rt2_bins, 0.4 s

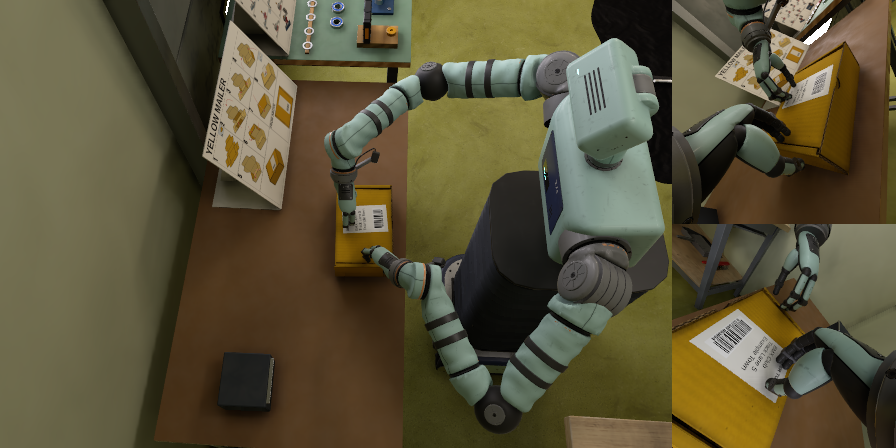R 532 -19 903, 1 0 -100, -4 100 0, 24, tips 13 20 104, 17 57 105, 4 57 105. L 456 111 906, 17 -14 -98, -75 63 -22, 36, tips 13 -15 104, 18 -64 106, 4 -63 105. Base. Camera 478 605 2183, 6 -42 -90, -100 -6 -4

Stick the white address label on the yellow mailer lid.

0 128 128 128 128 128 128 174 128 128 128 128 128 128 128 128 128 128 129 119 128 129 128 141 128 128 128 128 128 128 128 128 128 128 128 128
